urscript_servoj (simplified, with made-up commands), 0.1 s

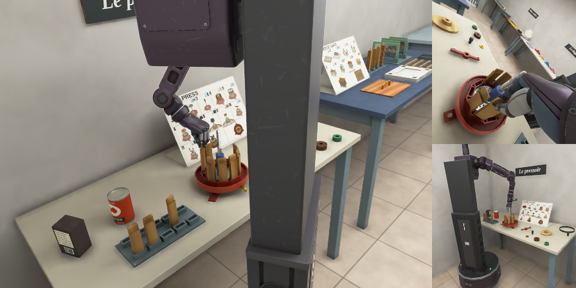R joints 46 56 -107 75 90 -70 -163, 232 -373 146, -4 0 -100, -100 -9 4, 0, tips 13 32 105, 14 46 106, 5 37 58, -9 35 51, -18 33 47. Torso joints 868. Base. Camera -186 537 670, 33 -82 -47, -94 -34 -8
servoj([0.8112, 0.9777, -1.8734, 1.3163, 1.5659, -1.2275, -2.8519])
rq_move(255)
set_thumb([0.013, 0.032, 0.105])
set_index([0.014, 0.046, 0.106])
set_middle([0.005, 0.037, 0.058])
set_ring([-0.009, 0.035, 0.051])
set_little([-0.018, 0.033, 0.047])
set_torso([0.868])
set_base([0.000, 0.000, 0.0000])

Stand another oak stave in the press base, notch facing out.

servoj([0.8002, 0.9635, -1.8711, 1.2917, 1.5692, -1.2197, -2.8626])
rq_move(254)
set_thumb([0.014, 0.039, 0.103])
set_index([0.015, 0.040, 0.104])
set_base([0.000, 0.000, 0.0002])
